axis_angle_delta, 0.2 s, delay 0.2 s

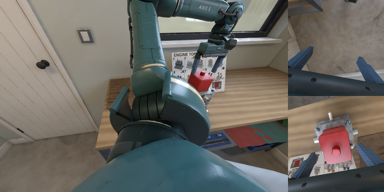R -141 -571 250, 0 0 -100, 93 38 0, 101. L 488 53 225, 0 0 -100, 0 100 0, 110. Base. Head -77 40. Camera 48 -83 454, 17 -75 -64, -98 -22 0

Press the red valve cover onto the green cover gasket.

right position: 0.0 0.1 6.0; rotation: -0.01 -0.11 -0.99 0.5; gripper: 11.0
left position: 0.0 0.0 0.0
base: 0.0 0.0 0.0
head: 0.2 0.0
